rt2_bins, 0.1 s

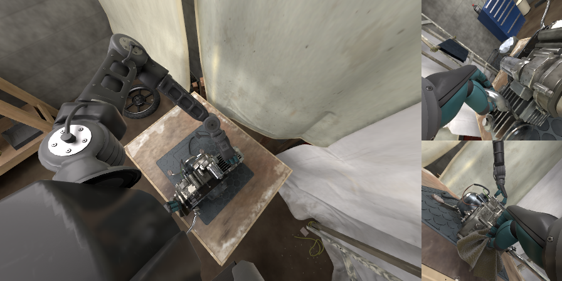R 29 115 89, 63 -7 -77, 77 17 61, 0, tips 12 35 125, 21 49 125, 3 50 127, -12 47 122. L 367 151 194, 24 -19 -95, 18 97 -15, 22, tips 9 -31 122, 19 -65 125, 4 -69 125, -14 -84 121. Base. Camera 191 46 889, 21 31 -93, 83 -56 0

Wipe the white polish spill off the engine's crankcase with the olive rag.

0 129 130 127 128 128 128 255 128 128 128 128 128 128 128 128 128 128 128 128 128 128 128 128 128 128 237 128 128 128 128 128 128 128 128 128 128 128 128 128 128 128
